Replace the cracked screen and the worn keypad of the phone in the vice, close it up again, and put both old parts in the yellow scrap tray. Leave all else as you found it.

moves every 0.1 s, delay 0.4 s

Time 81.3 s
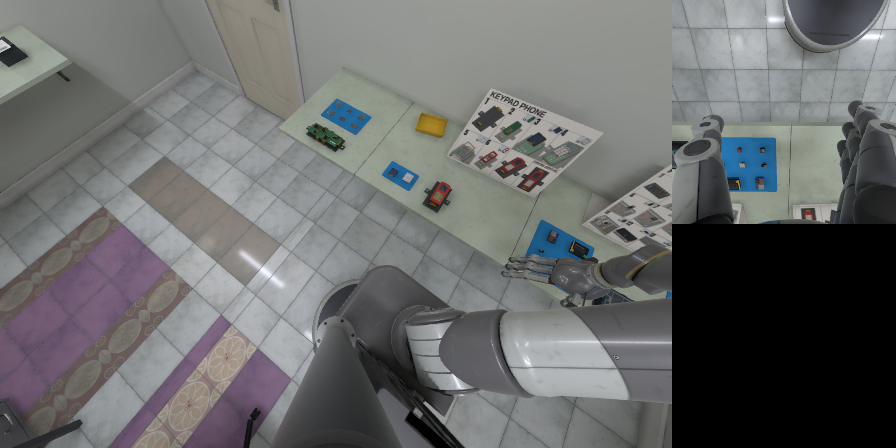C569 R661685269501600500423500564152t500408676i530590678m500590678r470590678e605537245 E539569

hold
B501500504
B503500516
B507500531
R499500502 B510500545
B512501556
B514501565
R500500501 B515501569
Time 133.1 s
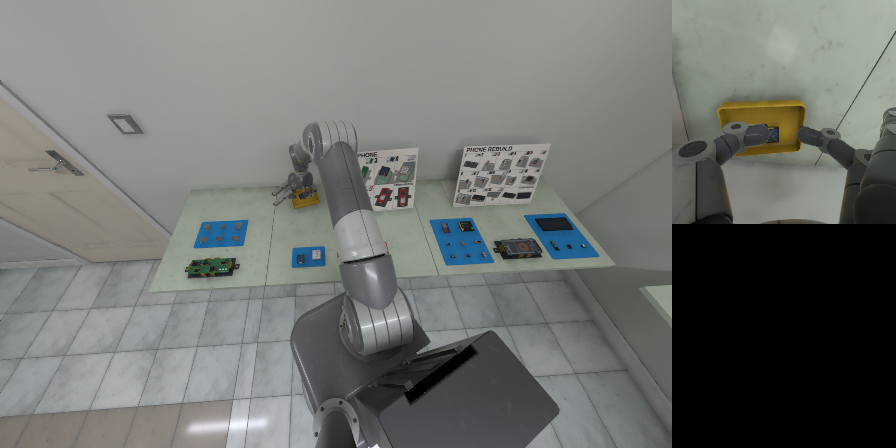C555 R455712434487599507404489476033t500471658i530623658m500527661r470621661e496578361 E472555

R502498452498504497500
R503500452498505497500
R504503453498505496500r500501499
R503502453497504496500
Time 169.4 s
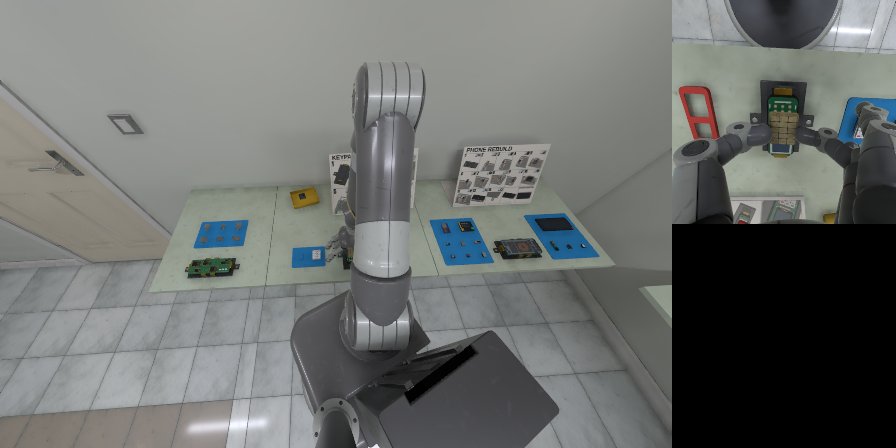C555 R515710364500600501400500496026t500474658i530598675m500523660r470598676e519544339 E472555

R464499535501496502500
R464499535501496502500
R464500535501496503500
R464500536501496503500
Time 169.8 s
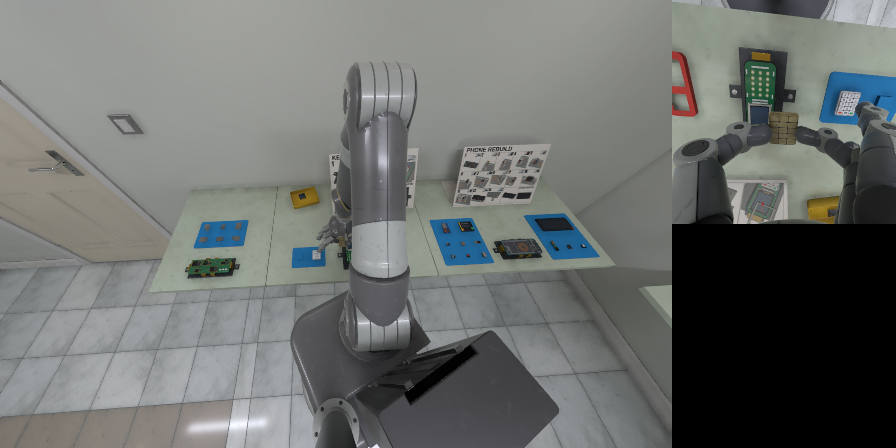C555 R502708377497600500401498490026t500474658i530598675m500523660r470598676e514547342 E472555

R465500535500496503500
R466500535501496502500
R466500535501496502500
R466500535501496503500
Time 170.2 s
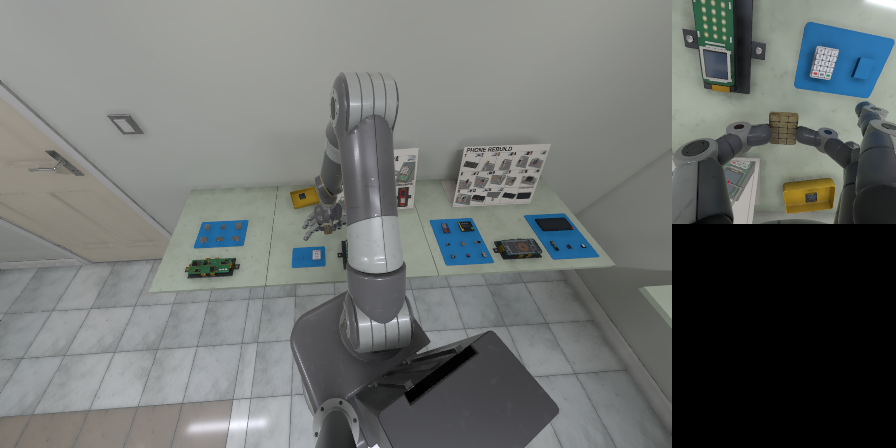C555 R486708393494600501401494484026t500474658i530598675m500523660r470598676e510553347 E472555

R470500538501496503500
R474501541501496503500
R479502544501497503500
R485503545501498503500
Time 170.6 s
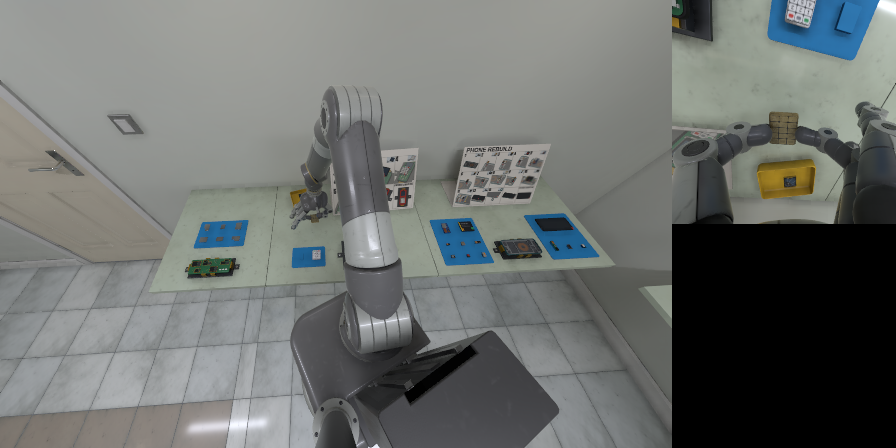C555 R471708408491600501403491478026t500474658i530598675m500523660r470598676e505561353 E472555

R489504546501498503500
R490507545501498503500
R492514538501498502500
R494521529501499502500
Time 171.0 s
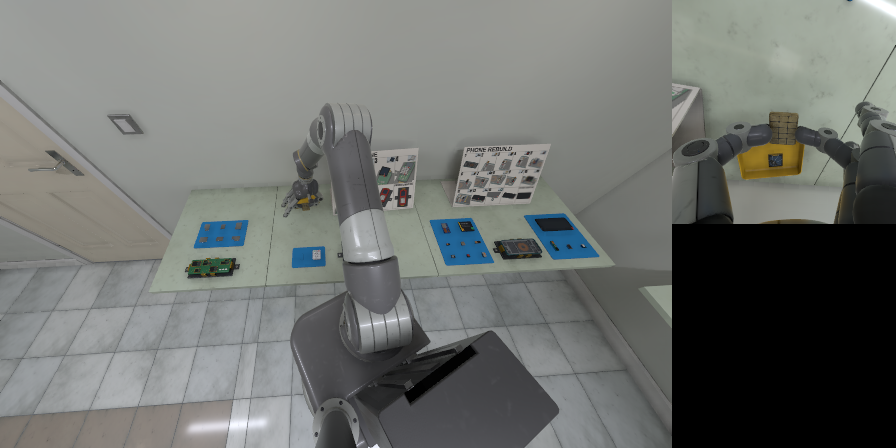C555 R461709427487599501404488473026t500474658i530598675m500523660r470598676e504574361 E472555

R496525516
R498525506
R499520501
R500515500
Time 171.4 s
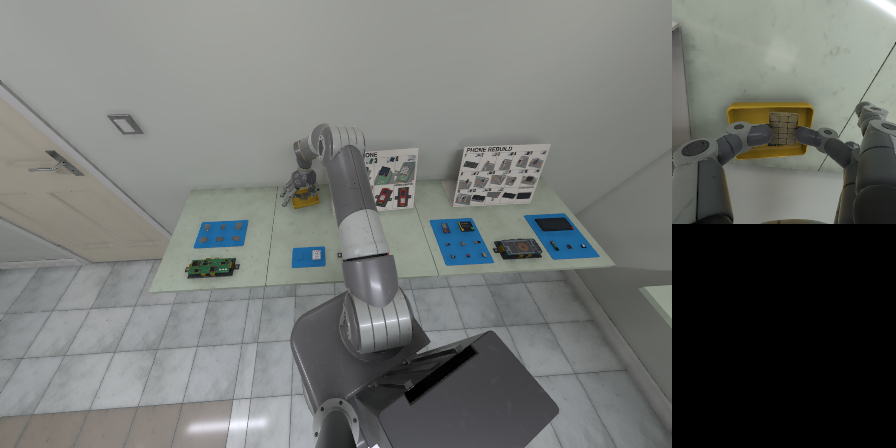C555 R458715444484599500406485471026t500474658i530598675m500523660r470598676e502591368 E472555

R501509501
R501506501
R500504500
R500504499
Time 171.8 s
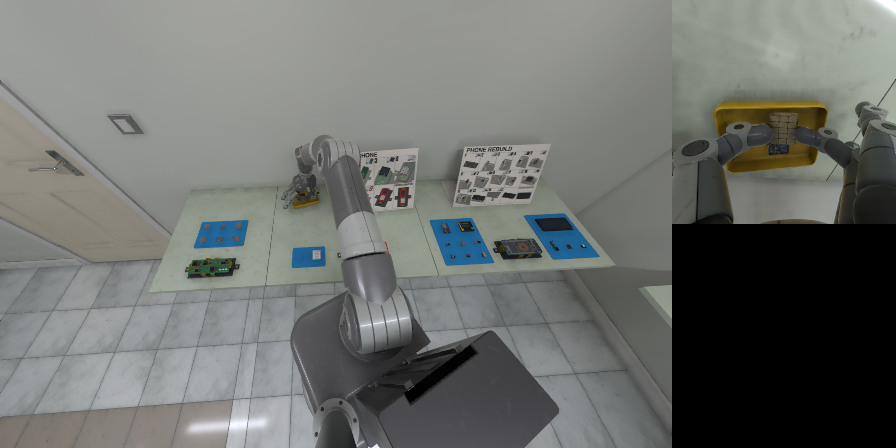C555 R457724446484599501406485471026t500474658i530598675m500523660r470598676e501599370 E472555

R500503499
R500503499
R500502500
hold
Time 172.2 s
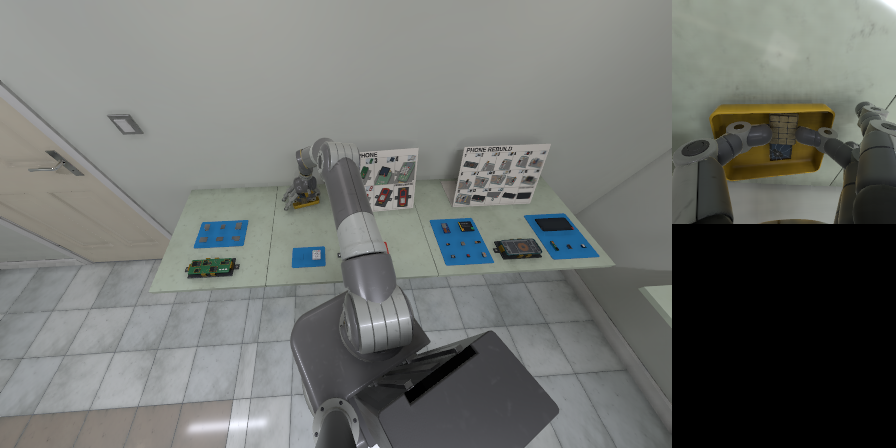C555 R457726446484599501406485470026t500474658i530598675m500523660r470598676e501601370 E472555

R500501500500499500500
hold
hold
Rt500504498m500493497
